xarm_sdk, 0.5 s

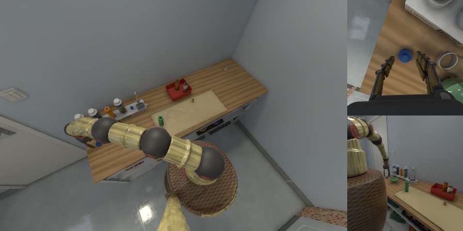R 591 559 47, 0 0 -100, 52 -85 0, 68. Base. Camera 36 169 1054, 41 -23 -88, -48 -88 1
arm.set_servo_cartesian([590.8, 559.3, 46.6, 179.8, 0.0, 31.5])
arm.set_gripper_position(435)
base.move(0.0, 0.0, 0.0)

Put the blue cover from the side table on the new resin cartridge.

arm.set_servo_cartesian([590.5, 559.2, 22.6, 179.8, 0.0, 31.4])
